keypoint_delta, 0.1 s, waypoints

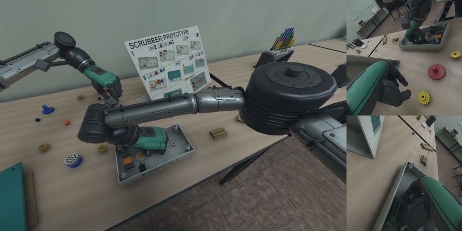R -61 373 201, 0 100 -1, 93 0 37, 0, tips 18 37 106, 19 54 107, 6 43 68, -10 40 61, -21 39 55. L -242 297 365, 7 99 -8, -96 9 26, 1, tips 15 -35 124, 16 -59 125, 6 -43 74, -10 -40 66, -21 -39 59. Base. Head 0 26. Camera 372, 0 72 69, 100 0 0

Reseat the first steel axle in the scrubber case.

R498496501496500496504500500t500503499i501498499m500500498r500500498l500501499 L500500501497500499505499497t500500500i500500500m500500499r500500500l500500500 B500500500 E503502
